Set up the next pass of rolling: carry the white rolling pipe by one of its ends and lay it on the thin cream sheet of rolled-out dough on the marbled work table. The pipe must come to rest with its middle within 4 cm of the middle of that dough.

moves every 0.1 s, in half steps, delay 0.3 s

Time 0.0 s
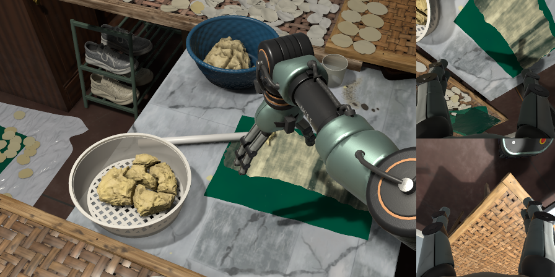C551 R719686471500600500407500463126t500425646i512574647m488574647e751632399 L523679387500600500593500536126t500575645i512426647m488426647e551608314

R501498498 L501498498
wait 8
L502498501500498500500t500499500i500501500m500501500
R503498499 L496498516500488500500t500491500i500509500m500509500
R503494499 L490498531503476499500t500488500i500512500m500512500
R503490499 L487498545503468499500t500489500i500511500m500511500
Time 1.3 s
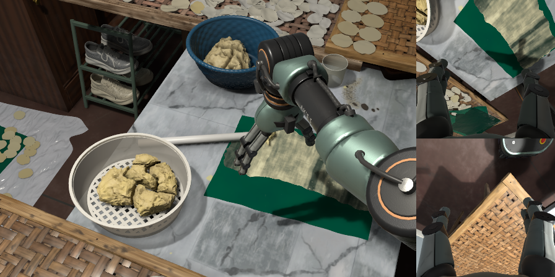C551 R719686471500600500407500463126t500425646i512574647m488574647e751632399 L523679387500600500593500537126t500575645i512426647m488426647e551608314

R501486498 L485498549503466499500t500491500i500511500m500511500
R501482498 L485498549503466499500t500493500i500511500m500511500
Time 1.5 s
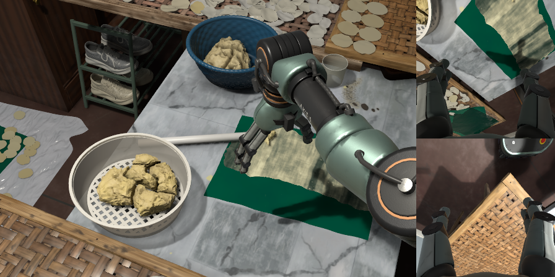C551 R719686471500600500407500463126t500425646i512574647m488574647e751632399 L523679389500600500591500542122t500570646i512431647m488431647e552609315

R501478498 L485498549503464499500t500494500i500511500m500511500
R503476499 L485496549503464499500t500494500i500511500m500511500
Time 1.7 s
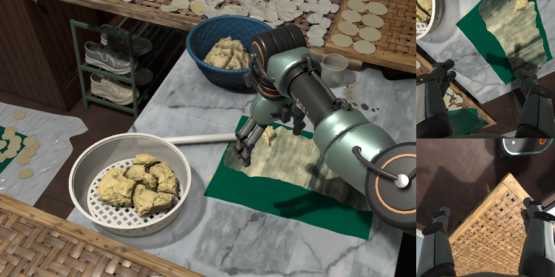C551 R719685471500600500407500463126t500425646i512574647m488574647e751632399 L521679394501600501585498552108t500563646i512438647m488438647e553613320

R503474499 L484496551503464499500t500494499i500511497m500511497
R501472498 L484498551502464501500t500493499i500511493m500511493
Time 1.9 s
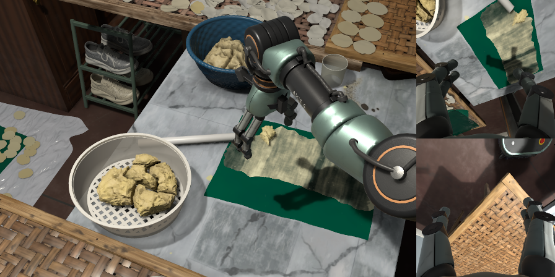C551 R719683471500600500407500463126t500425646i512574647m488574647e752631399 L519679399501600502578498562096t500559646i512445647m488445647e555616326

R501472498 L485498549502464501500t500492500i500512488m500512488
R501470498 L484498551503464499500t500491498i500512486m500512486
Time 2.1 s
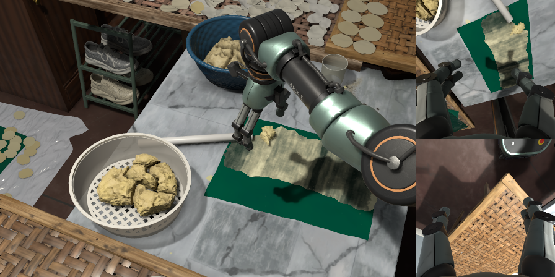C551 R719681471500600500407500463126t500425646i512574647m488574647e752631399 L518679404502600503571497570090t500556646i512449647m488449647e556618332

R503470499 L484496551503464499500t500491495i500511490m500511490
R501472498 L485498549503466499500t500491492i500504495m500504495
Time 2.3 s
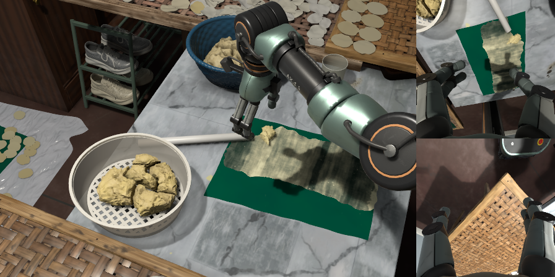C551 R719678471500600500407500463126t500425646i512574647m488574647e753630400 L516679410501600504559496581075t500551645i512459643m488459643e557619339

R501472498 L484498551503464499500t500490488i500503498m500503498
R501474498 L485498549503464499500t500489488
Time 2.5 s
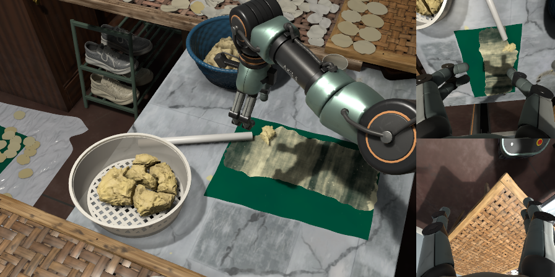C551 R719675471500600500407500463126t500425646i512574647m488574647e754629401 L514679416502600505548495587061t500546645i512467634m488467634e558619345

R503476499 L485496549503464499500t500491494i500502499m500502499
R503480499 L484496551503464499500t500494503i500508498m500508498
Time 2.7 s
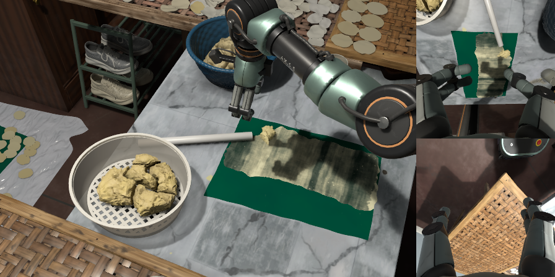C551 R719673471500600500407500463126t500425646i512574647m488574647e755629402 L513679420501600505540494592054t500541641i512470631m488470631e559618352

R501484498 L485496549502466501500t500504503i500501500m500501500
R501488498 L487498545502468501500t500501498
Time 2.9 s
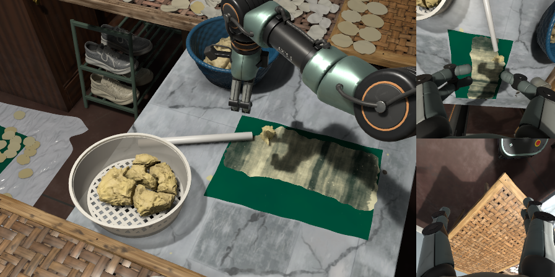C551 R719670471500600500407500463126t500425646i512574647m488574647e756628403 L511679426501600507524493597044t500532632i512471630m488471630e559617358

R501492498 L490498536503474499500t500500495i500497501m500497501
L496496520503484499500t500497496
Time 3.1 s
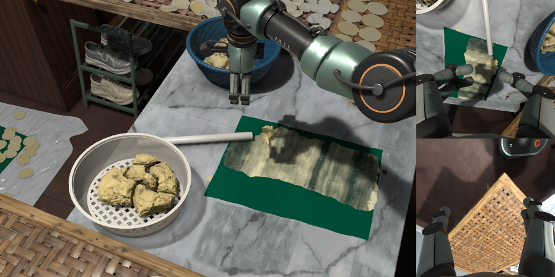C551 R719668471500600500407500463126t500425646i512574647m488574647e757627404 L509679432501600508512492599038t500530633i512474630m488474630e559614364

Lt500497498i500503499m500503499
Lt500499499i500499500m500499500
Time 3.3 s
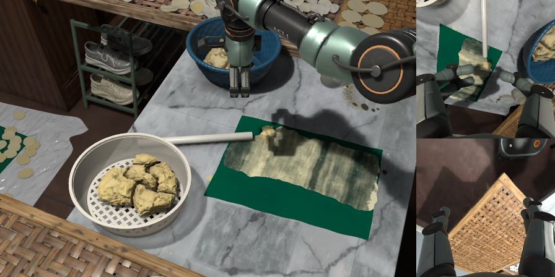C551 R719667472500600500407500463126t500425646i512574647m488574647e757627404 L508679436500600508503492600041t500532633i512474630m488474630e559611371

hold
Li500498501m500498501
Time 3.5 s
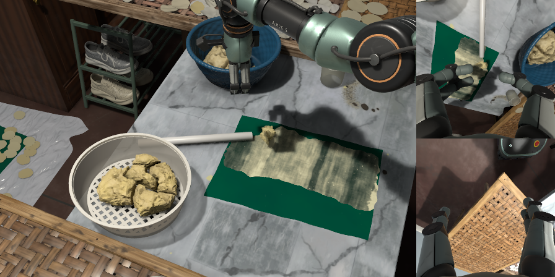C551 R719667472500600500407500463126t500425646i512574647m488574647e757627404 L507679439500600509496491600040t500530630i512473630m488473630e559609374

hold
R501498498
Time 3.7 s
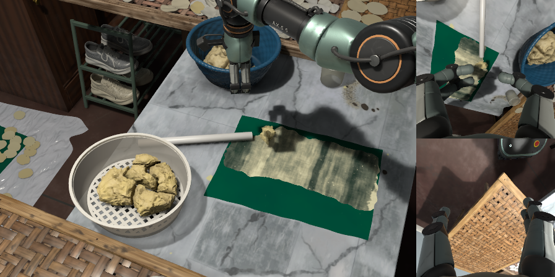C551 R719667471500600500407500463126t500425646i512574647m488574647e757627404 L507679438500600509496491600038t500529629i512474630m488474630e559609374

R502496496 L500496496
hold
hold
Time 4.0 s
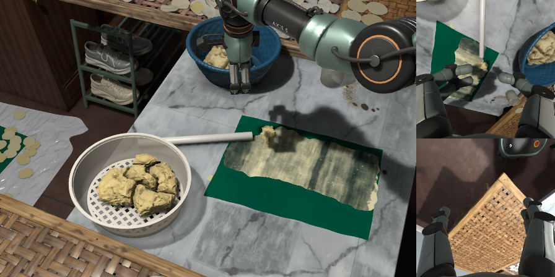C551 R719667472500600500407500463126t500425646i512574647m488574647e757627404 L507679438500600509496491600040t500529629i512472631m488472631e559609374

hold
hold
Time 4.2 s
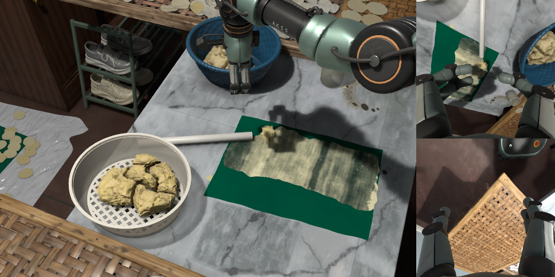C551 R719666471500600500407500463126t500425646i512574647m488574647e757627404 L507679438500600509496491600040t500529629i512472631m488472631e559609374

R503502499 L501502498
R501510498e497512501 L503508499e500510504
R501522498e497526501 L503520499e501524503
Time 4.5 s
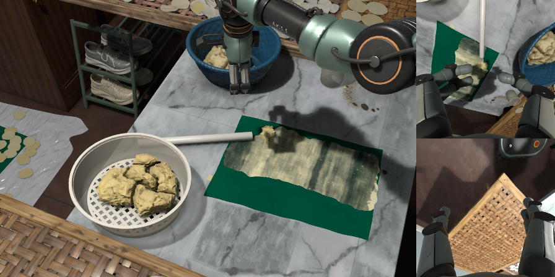C551 R719666471500600500407500463126t500425646i512574647m488574647e758627404 L507679438500600509496491600040t500529629i512472631m488472631e559609373

R501534498e498538504 L502534496e501538503
R501544498e497546501 L501544498e500540504
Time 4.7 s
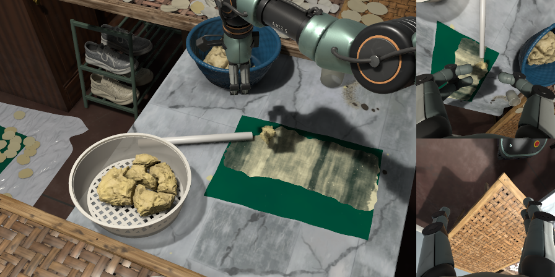C551 R719667471500600500407500463126t500425646i512574647m488574647e758627404 L507679438500600509496491600040t500529629i512472631m488472631e559609374

R501554498e495550497 L501554498e501542507
R501552498e495548497 L501550498e501540507
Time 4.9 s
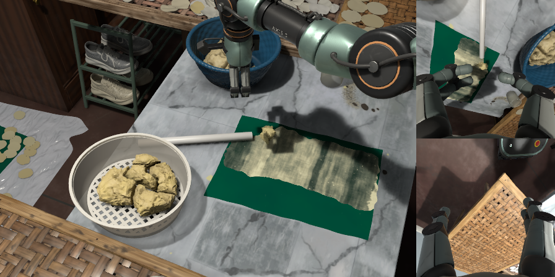C551 R719670471500600500407500463126t500425646i512574647m488574647e758629404 L507682438500600509496491600040t500529629i512472631m488472631e559611374

R501546498e496546500 L502544496e502540505
R501542498e497544501 L501540498e500542504
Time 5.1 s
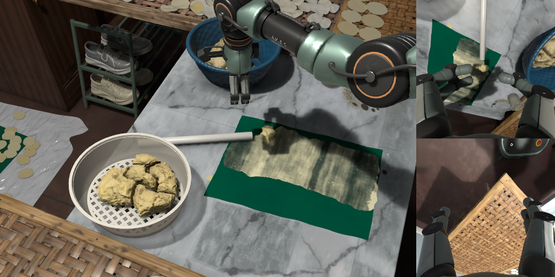C551 R719675471500600500407500463126t500425646i512574647m488574647e758634404 L507688438500600509496491600040t500529629i512472631m488472631e559616374

R501542498e497544501 L501542498e500542504
R501542498e497544501 L501542498e500542504
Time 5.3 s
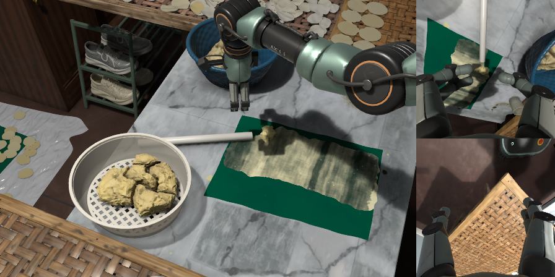C551 R719680471500600500407500463126t500425646i512574647m488574647e757639403 L507692438500600509496491600040t500529629i512472631m488472631e559620374

R501542498e497544501 L503540499e501542503
R501540498e497544501 L503540499e501542503
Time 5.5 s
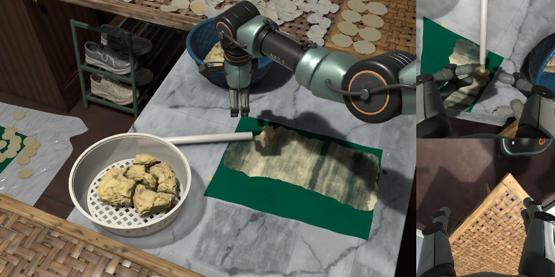C551 R719685471500600500407500463126t500425646i512574647m488574647e757643403 L507698438500600509496491600040t500529629i512472631m488472631e559625374

R501540498e499544502 L502540496e501542503
R501542498e499544502 L502542496e501542503
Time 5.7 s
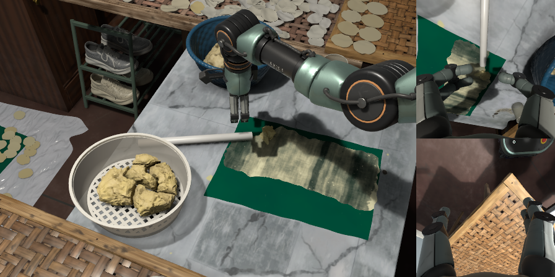C551 R719690471500600500407500463126t500425646i512574647m488574647e757648403 L507702438500600509496491600040t500529629i512472631m488472631e559629374

R501540498e497544501 L501540498e500540504
R501538498e499542502 L501538498e500540504
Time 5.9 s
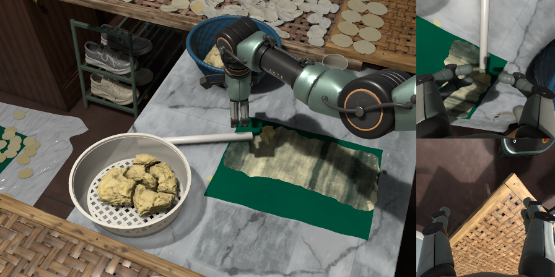C551 R719695471500600500407500463126t500425646i512574647m488574647e757652403 L507707438500600509496491600040t500529629i512472631m488472631e559634374

R501540498e499544502 L501538498e501542503
R503538499e500544504 L501536498e499542502
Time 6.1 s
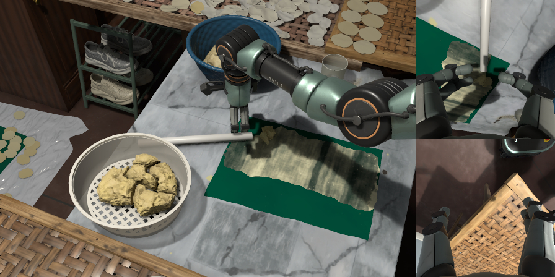C551 R719698471500600500407500463126t500425646i512574647m488574647e757657403 L507710438500600509496491600040t500529629i512472631m488472631e559639374

R501532498e502542505 L501530498e500546500
R501518498e502528505 L501518498e500530500
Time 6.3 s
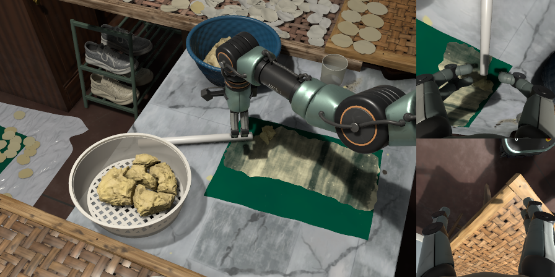C551 R719702471500600500407500463126t500425646i512574647m488574647e757661403 L507715438500600509496491600040t500529629i512472631m488472631e559643374

hold
hold
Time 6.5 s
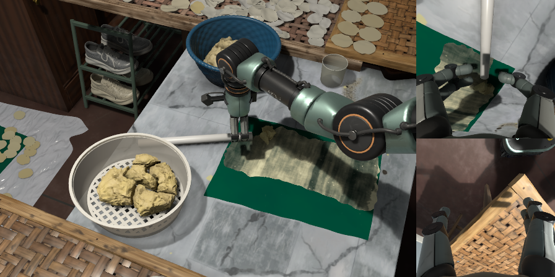C551 R719707471500600500407500463126t500425646i512574647m488574647e757666404 L507719438500600509496491600040t500529629i512472631m488472631e559648374

hold
hold
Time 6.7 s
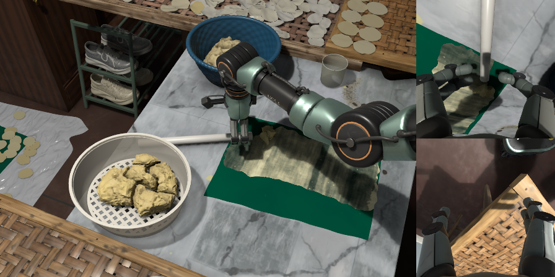C551 R719709471500600500407500463126t500425646i512574647m488574647e758669404 L507721438500600509496491600040t500529629i512472631m488472631e559652374

hold
L511514501499500502500t500499501i500501500m500501500
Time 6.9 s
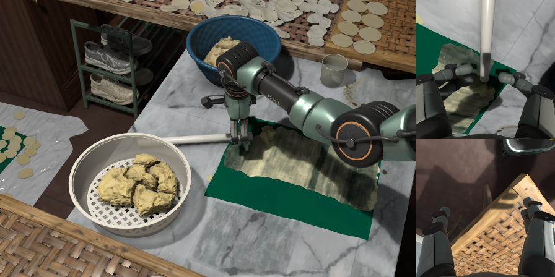C551 R719709471500600500407500463126t500425646i512574647m488574647e758669404 L507721438500600509496491600040t500529629i512472631m488472631e559652374

L517528502t500496499i500503499m500503499
L515542501498500499500t500498500i500502500m500502500
L505546498t500496499i500503499m500503499
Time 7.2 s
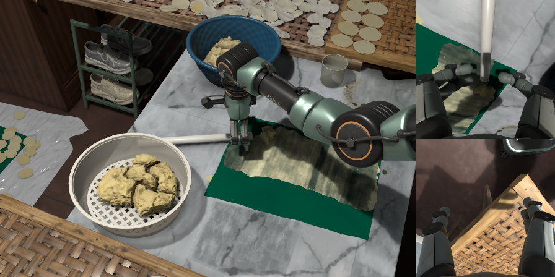C551 R719709471500600500407500463126t500425646i512574647m488574647e758669404 L507721438500600509496491600040t500529629i512472631m488472631e559652374

L503540499497498501500t500493498i500506498m500506498
L503528499t500501500i500500501m500500501
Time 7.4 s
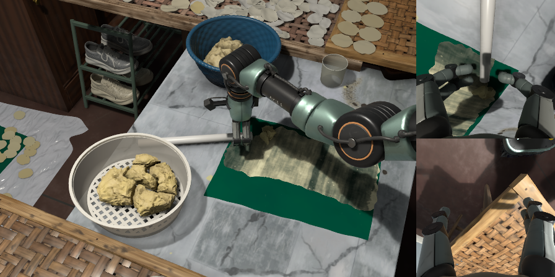C551 R719709471500600500407500463126t500425646i512574647m488574647e758669404 L509724439499600508496492600038t500528629i512473631m488473631e560652374

L503512499t500503501i500499501m500499501
Li500496502m500496502
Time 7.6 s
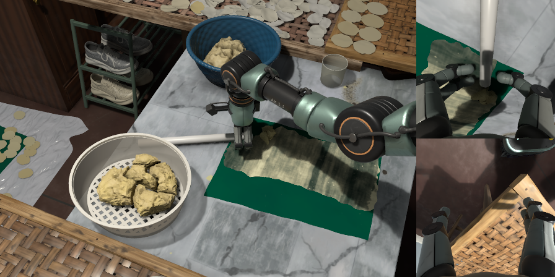C551 R719709471500600500407500463126t500425646i512574647m488574647e758669404 L509729439500600508496492600035t500526629i512474630m488474630e561651377

L500506496t500502501
Li500496502m500496502
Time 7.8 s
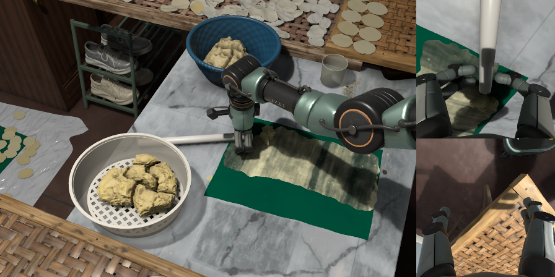C551 R719709471500600500407500463126t500425646i512574647m488574647e758669404 L509732439500600507495493600029t500523628i512477629m488477629e561649379

Li500496502m500496502
Lt500494500i500502502m500502502
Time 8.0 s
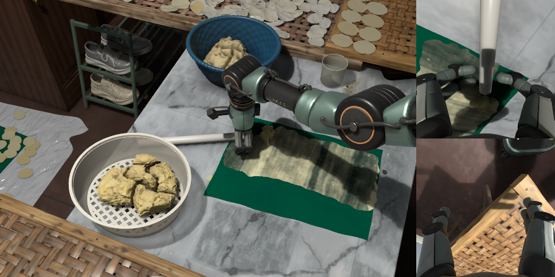C551 R720709471500600500407500463126t500425646i512574647m488574647e758669404 L509732439499600507495493600033t500527629i512477629m488477629e561648380

Li500503501m500503501
Li500504501m500503501
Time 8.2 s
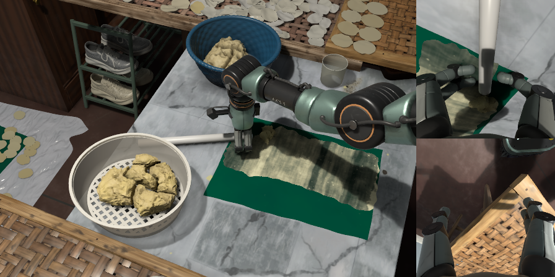C551 R719709471500600500407500463126t500425646i512574647m488574647e758669404 L509732439499600507495493600034t500527629i512476629m488476629e561648380

Lt500497500i500504501m500504501
Lt500498500i500504501m500503501
